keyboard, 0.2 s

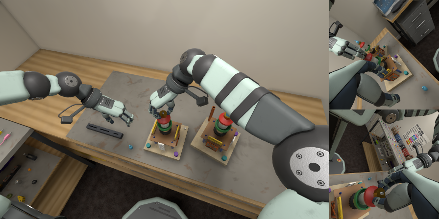R -36 437 273, 0 100 0, -97 1 -24, 20, tips 12 22 104, 20 54 105, 5 55 105, -8 34 50. L -192 471 266, 0 100 0, -99 0 12, 51, tips 13 -8 105, 20 -71 106, 5 -71 105, -8 -34 56. Base. Camera 675, -6 83 55, 100 7 0

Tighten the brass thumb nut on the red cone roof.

R> e8 x15 thumb 0 1 0 ring 0 0 -1 L> x1
